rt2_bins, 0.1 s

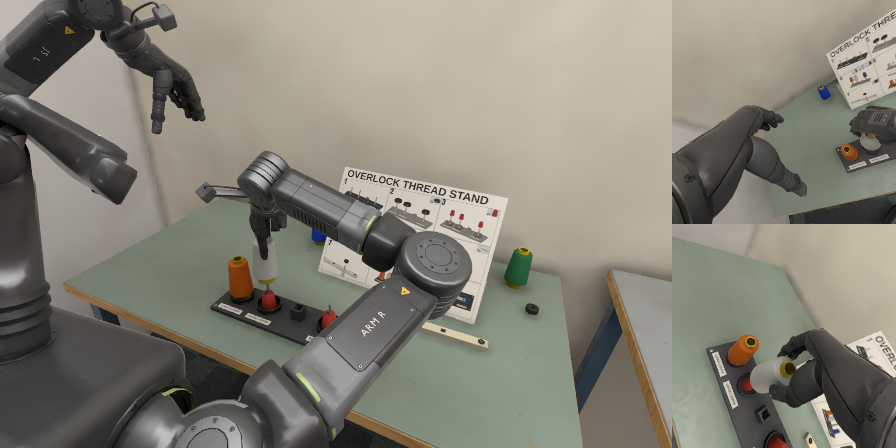R 531 -16 922, 0 0 -100, 87 50 0, 39, tips 16 18 124, 24 73 125, 7 72 126, -10 43 56, -22 42 51. L 517 135 1180, 0 0 -100, -100 0 0, 96, tips 15 12 123, 21 -106 124, 4 -106 125, -13 -107 122, -28 -104 102. Base. Camera -48 -371 1333, 84 28 -47, 32 -95 1

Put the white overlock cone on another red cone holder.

0 128 128 125 128 128 128 190 128 128 128 128 128 128 128 128 128 128 128 128 128 128 128 128 128 128 128 128 128 0 128 128 128 128 128 128 128 128 128 128 128 128 128 128 128 128 128 128
